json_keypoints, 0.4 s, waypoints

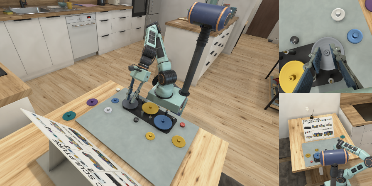R 388 -73 828, 50 -3 -86, -7 -100 -1, 27. Base. Camera 931 282 1372, -69 -38 -61, -54 84 9
{"arm": {"points": [328.1, -69.8, 932.0, 390.0, -49.9, 828.5, 386.6, -96.3, 828.0]}, "base": [0.0, 0.0, 0.000]}

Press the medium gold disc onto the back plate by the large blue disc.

{"arm": {"points": [339.7, -20.8, 976.3, 398.0, 10.7, 872.9, 401.7, -41.6, 872.3]}, "base": [0.3, 0.0, 0.000]}
